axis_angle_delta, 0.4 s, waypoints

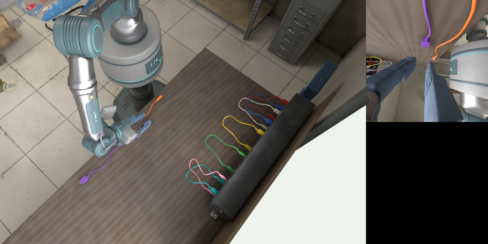R 301 -313 71, 15 84 -53, -96 26 13, 26. Base. Camera 658 -609 1067, -18 34 -92, 87 50 1

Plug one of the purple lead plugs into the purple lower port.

position: 0.1 0.2 -5.5; rotation: 0.60 -0.16 0.78 1.6
base: 0.0 0.0 0.0
